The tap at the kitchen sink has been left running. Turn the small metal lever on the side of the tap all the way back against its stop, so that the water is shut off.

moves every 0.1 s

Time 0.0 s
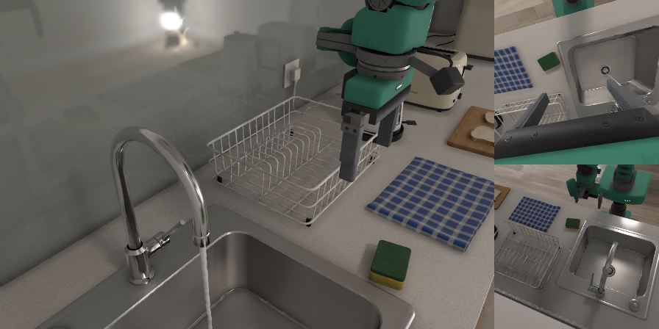C532 R543571369500600501437500423110e582513325

R500499500500500500460
R495502501500500502460
R488508504501499505460
R479514508501499509460
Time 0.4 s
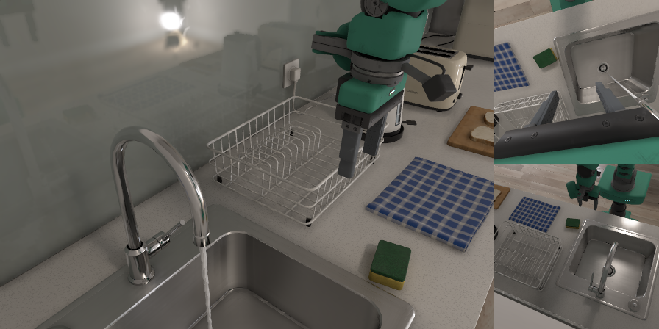C532 R539574370495600501437498422070e582514326

R470518511502499512460
R464523514502498515460
R460526514503498516460
R459526515503498517470
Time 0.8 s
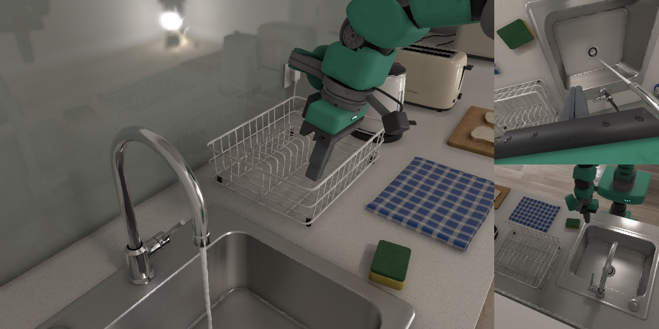C532 R525583376477597503440489421000e582519331

R459526514503498518500
R459526515503498518500
R458526515503499518500
R462524514503499517500
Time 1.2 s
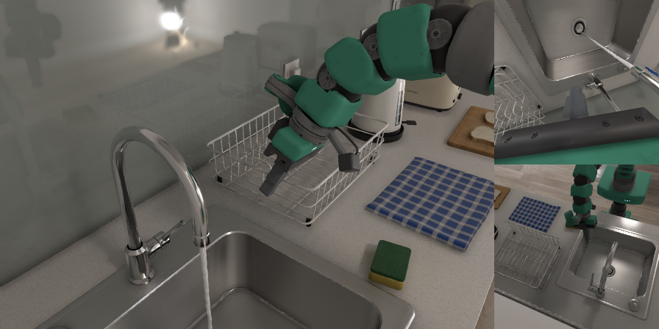C532 R505596383452587505448476418000e580528338

R468519512503499515500
R475513510502499512500
R483509507502499509500
R491504504
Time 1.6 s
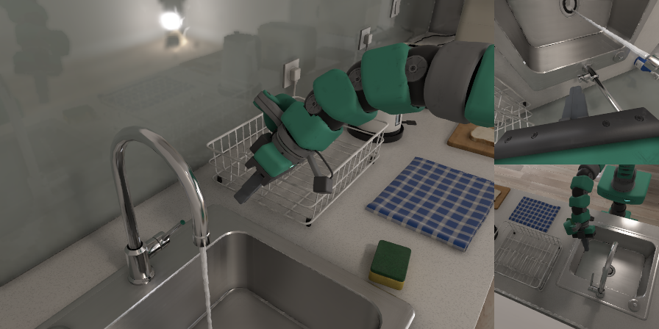C532 R495602387439579506454471416000e579537343

R497501500
R500499500500500501500
hold
R500499500
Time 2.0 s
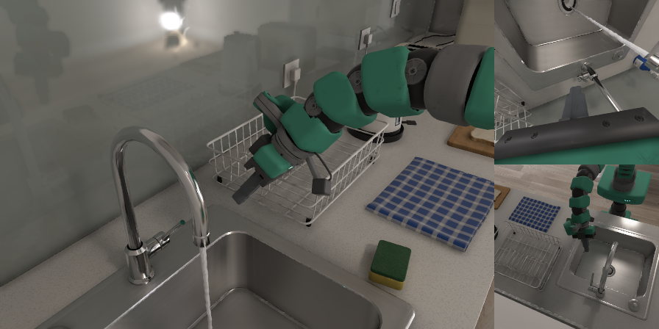C532 R495602387438578507454471416000e579537344

R495505498
R488513497500500501500
R479522495
R471530494501501502500
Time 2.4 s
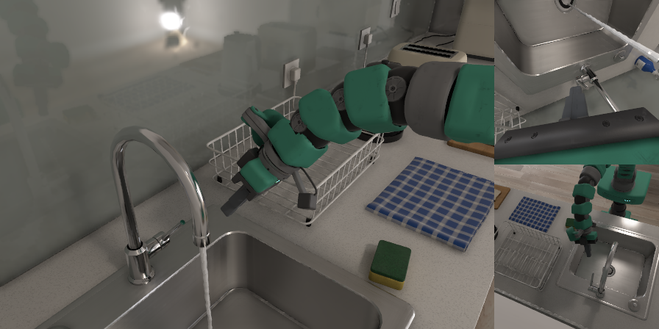C532 R488610386438578507454470416000e574541344

R466532494501501503500
R465530496
R467524501500500502500
R472513505501500502500
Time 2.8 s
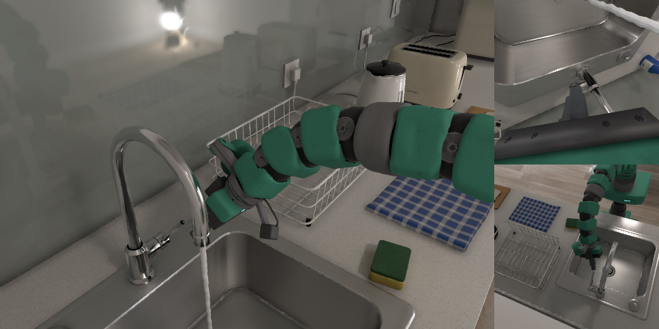C532 R473622386435576507455469416000e561552345

R479502508
R483495509
R485488511501500502500
R487489510
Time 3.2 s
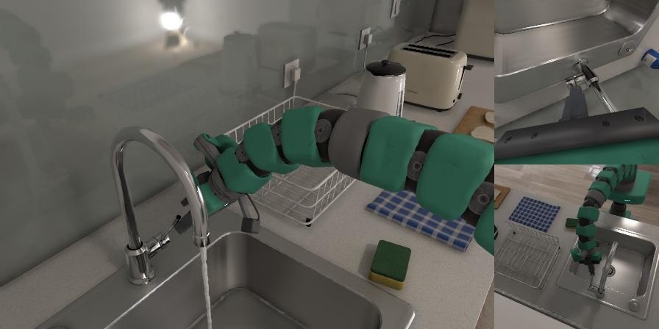C532 R466621390435575507455469416000e553558346

R486489512500501502500
R485490512
R487493511
R490495509
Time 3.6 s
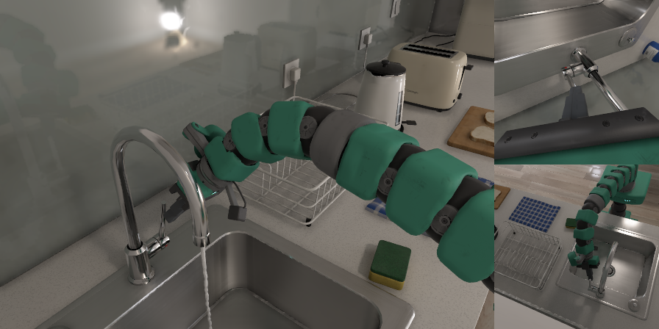C532 R461618395434575507455468416000e547564347

R493496505
R496497503501500501500
R499498501
hold
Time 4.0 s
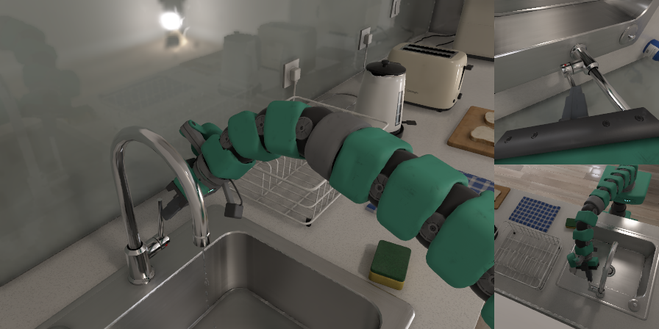C532 R460618395434574507456468416000e545566348

hold
hold
R498498501
R497498502
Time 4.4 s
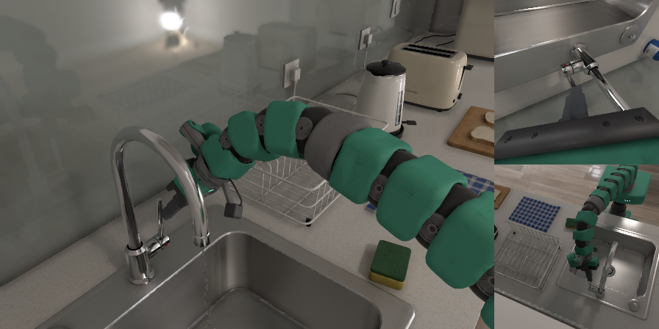C532 R459618396434574507455468416000e545566348

R496498503
R496498503
R497499503
R500499500
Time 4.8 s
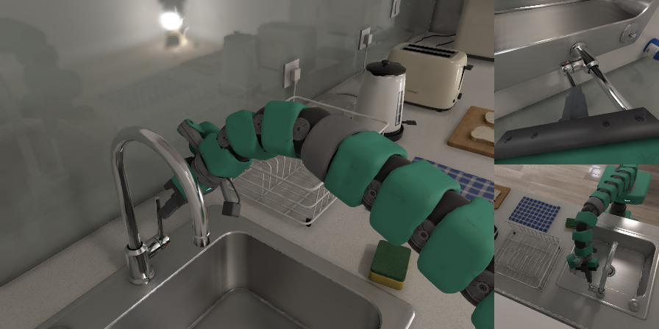C532 R459617396434575507456468416000e544568348

hold
hold
hold
hold
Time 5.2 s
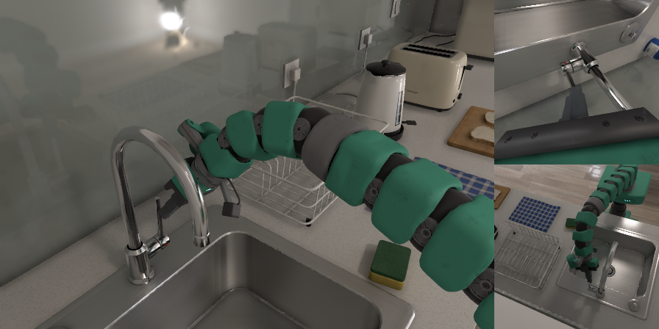C532 R459618396433574507456468416000e544568348

hold
R509495499
R520491498500500500540
R535485496500500499540
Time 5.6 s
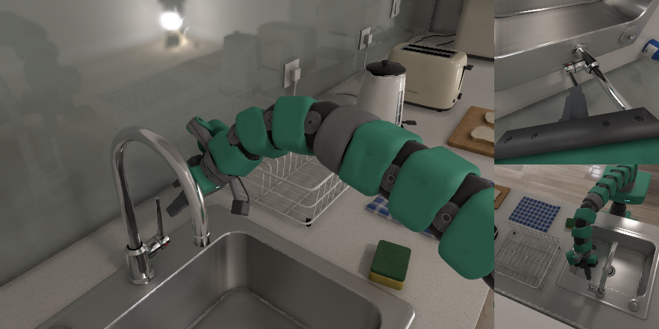C532 R464615396433574508455469416007e548563348

R543483495500500497540
R548480494500500497540
R547480494499500497540
R545483494499500497540
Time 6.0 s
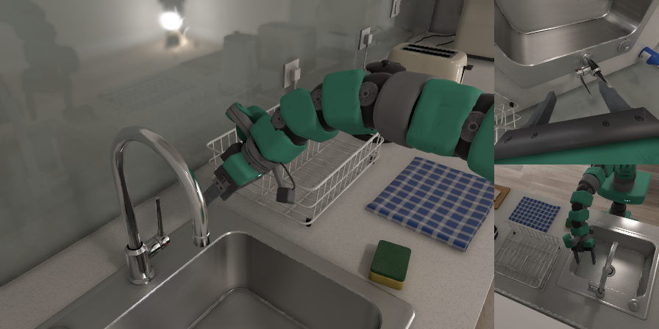C532 R484608393436576508454470416095e566548347

R540485495499500497530
R530488497
R521492498
R511495499
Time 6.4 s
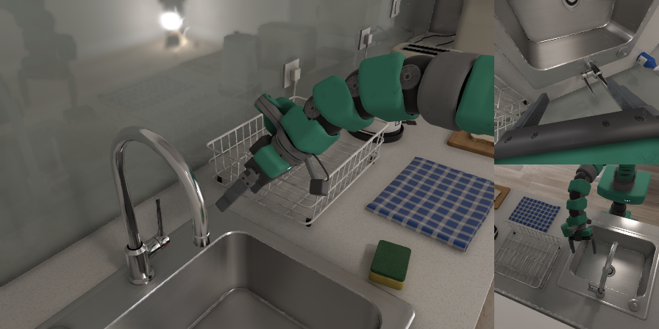C532 R495605392437577508453470417110e578540346

hold
hold
hold
hold
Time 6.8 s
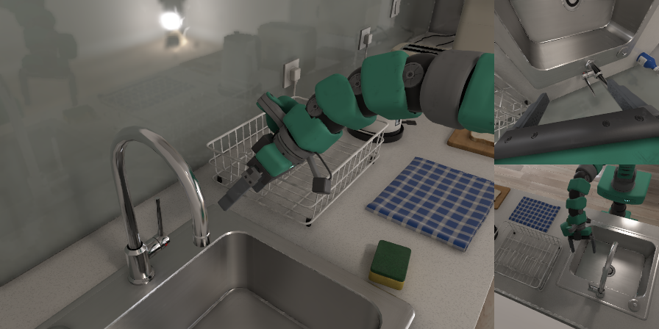C532 R496604392437578507453470417110e579540346

hold
R501498499
R501497499
hold
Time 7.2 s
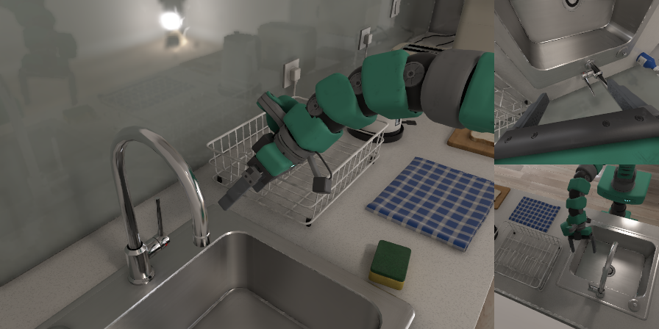C532 R496604392438578507453470417110e579540346

hold
hold
hold
hold
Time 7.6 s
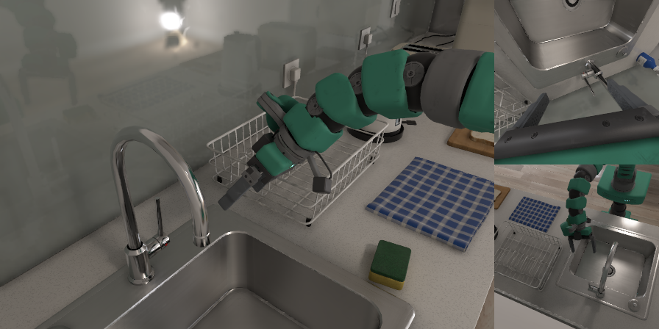C532 R496604392438578507453470417110e579540346

hold
hold
hold
hold
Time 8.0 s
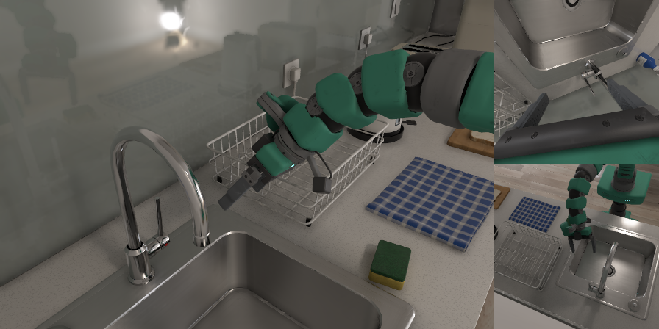C532 R496604392438578507453470417110e579540346

hold
hold
hold
hold
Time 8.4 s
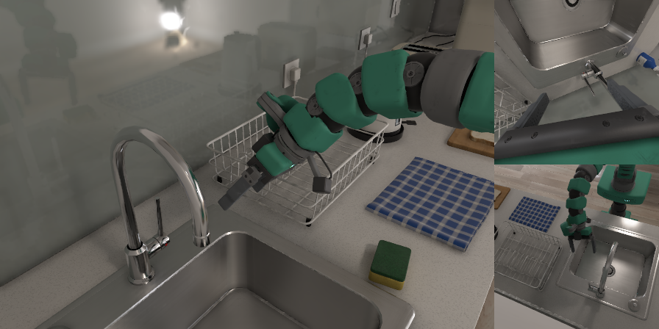C532 R496604392438578507453470417110e579540346

hold
hold
hold
hold
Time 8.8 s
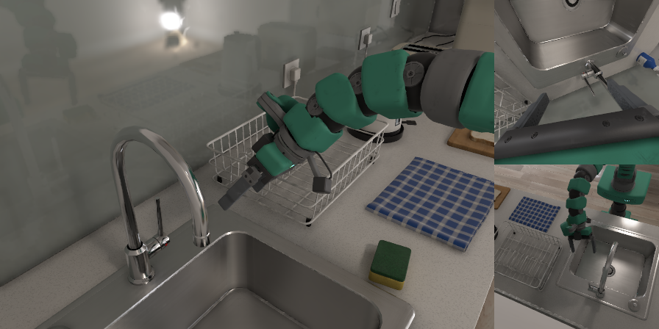C532 R496604392438578507453470417110e579540346

done
